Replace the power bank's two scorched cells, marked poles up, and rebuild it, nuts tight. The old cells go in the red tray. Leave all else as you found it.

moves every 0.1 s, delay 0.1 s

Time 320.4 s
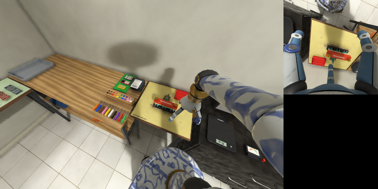C552 R555622310500600500419500558142t500418647i571541647m429541647e547533233

hold
B501504503
B503513510
B506525520
B508536529
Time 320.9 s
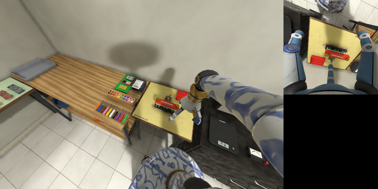C552 R555622310500600500419500558142t500418647i571541647m429541647e548533233

B510546536
B511551540
B512553542
B511550540
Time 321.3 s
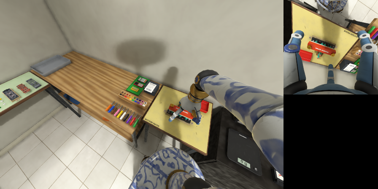C552 R555622310500600500419500558142t500418647i571541647m429541647e549533231

B510545536
B508537529
B506526520
B503513510
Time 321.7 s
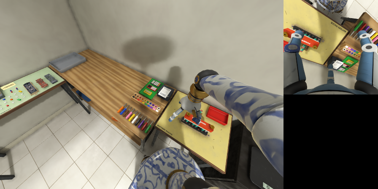C552 R555622310500600500419500558142t500418647i571541647m429541647e547533233

hold
hold
hold
hold
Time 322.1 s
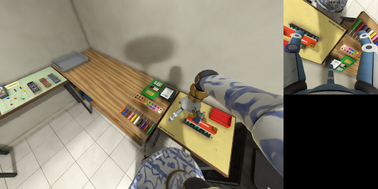C552 R555622310500600500419500558142t500418647i571541647m429541647e547533234

hold
hold
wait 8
R505497499500509500500t500501500i499500500m501500500
R512495498500519500500t500507500i494497500m506497500
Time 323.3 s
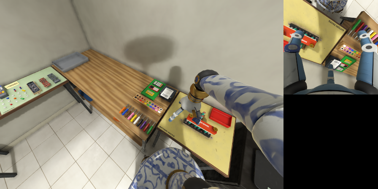C552 R555622310500600500420500559142t500418647i571541647m429541647e547533233

R523496496500531500500t500512500i490494500m510494500
R532498495500541500500t500511500i491494500m509494500
R537499494500547500500t500509499i491495499m509495499
R539500493500550500500t500506500i491495500m509495500
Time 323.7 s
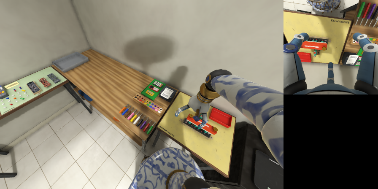C552 R566620308499600500457500590123t500431647i560535647m440535647e547533233

R539500493500550500500t500505500i490495500m510495500
R539500493500550499500t500505500i490494500m510494500
R539500493500550499500t500507500i490494500m510494500
R539500494500551499500t500508500i490494500m510494500
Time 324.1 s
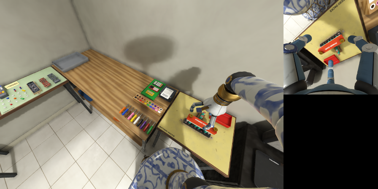C552 R582620305499600500529500596100t500438647i548528647m452528647e549533235

R539500494500550499500t500508500i490494498m510494498
R539500493500550500500t500508500i490494494m510494494
R537501493500550500500t500508500i490494490m510494490
R535504494500550499500t500508500i489494488m511494488
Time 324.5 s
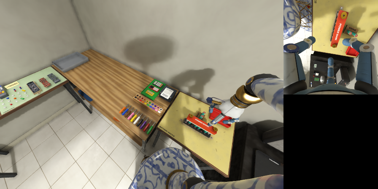C552 R596620303499600500581501559077t500447647i537522645m463522645e553533239

R530508495500550499500t500511495i490494491m510494491
R526512495500551499500t500512491i492495496m508495496
R522518496500551499500t500512488i497498499m503498499
R517522497500550499500t500512491i497498500m503499500
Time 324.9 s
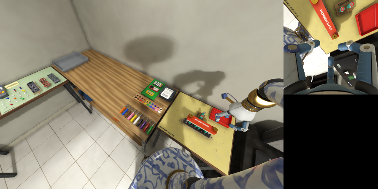C552 R611624301500600500598500480046t500462640i524514633m476514633e558535245

R512526498501550499500t500509495
R508530499501550499500t500505499i499499499m501499499
R504535499500550500500t500496503i496498498m504497498
R501537500500550500500t500494502i499500500m500499500
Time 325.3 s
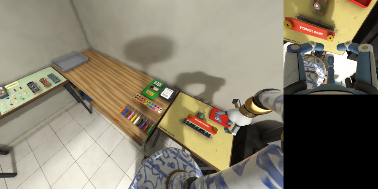C552 R616636300500600500560500420036t500472634i522512632m478513632e562536251

R500533500500544499500t500500498i501501500
R500526500501535499500t500504497i502501501m499501501
R500518500501524499500
R500511500500515500500t500503499
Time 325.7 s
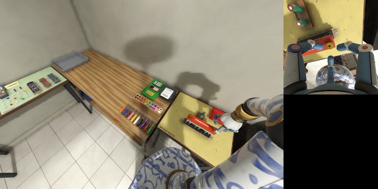C552 R616649300500600500505500400037t500471633i522513632m478512633e564539258

R500505500500507500500t500503500
hold
hold
hold
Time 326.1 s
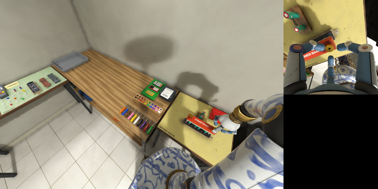C552 R616651300500600500496500400035t500474633i522513633m478512633e565540260

hold
R498505501
R496509502
R497510502
R499509500
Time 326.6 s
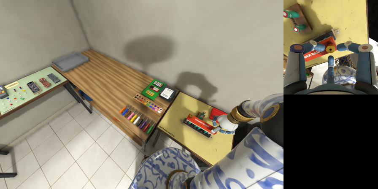C552 R615654301500600500496500400035t500475633i522513633m478512633e565540261

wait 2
R500500500
hold
Rt500502500i498499500m502499500
Rt500505500i496498500m504497500
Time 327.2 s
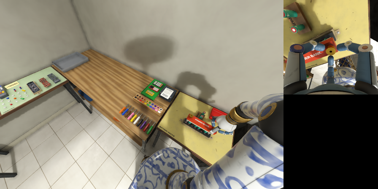C552 R615656301500600500496500400035t500475633i522513633m478512633e566541262

R500499500500499500500
R500500500500498500500t500504500i496497500m504498500
R500500500500498500500t500503500i496497500m505498500
R500500500500498500500t500503500i496497500m505498500
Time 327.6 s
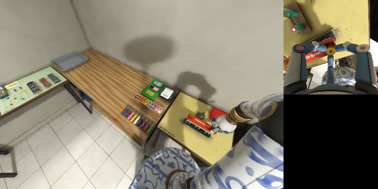C552 R615656301500600500497500400026t500479633i519511633m482510633e566541262

R500500500500498500500t500498500i500501500m502499500
R500500500500497500500t500507495i489494492m510494492
R500500500500496500500t500516489i479488482m520488482
R500500500500492500500t500517488i477486480m521488480
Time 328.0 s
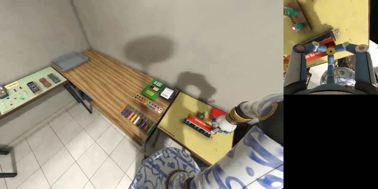C552 R615656301500600500500500400023t500480633i517510633m485509633e566541262

R500499500500488500500t500514490i480488484m519489484
R500499500500483500500
R500499501500479500500i482487485
R499499501500475500500m521491484
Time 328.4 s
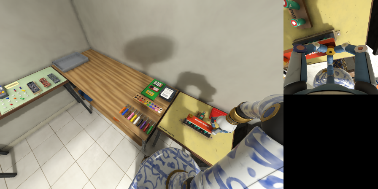C552 R615656301500600500514500401020t500481632i515510632m484507632e567541261

R499499500500473500500t500515489i481486483m522490482
R499499500500472500500t500517488i479484480m524489479
R500499500500471500500t500519486i477483477m526488476
R500499500500471500500t500517488i479484480m524489479
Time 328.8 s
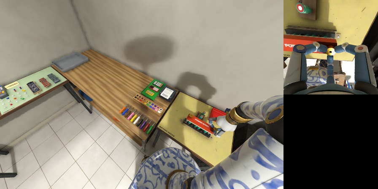C552 R615656301500600500553500415020t500482632i515510632m484507632e568541260

R499499500500473500500i480484481m524489480
R499499500500483500500i479484480m524489479
Rt500515490i482485483m522491482
Rt500517488i479483480m524489479
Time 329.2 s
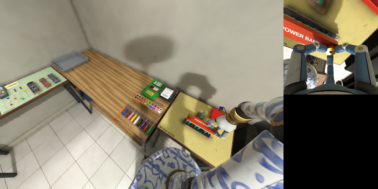C552 R615656301500600500579500439020t500482632i515510632m484507632e569541259

Rt500519486i477482477m526488476
R499500500500499500500i478482477
R499500500500491500500t500516489i481484482m523490481
R499499500499482500500t500514491i483485485m521492484
